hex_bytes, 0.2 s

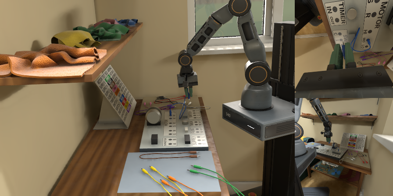R 177 491 1553, 8 99 10, -100 7 1, 10. Base. Camera 676, -2 31 95, 100 6 0

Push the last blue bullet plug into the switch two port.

6CA78C8827FA65D853FF9800800800
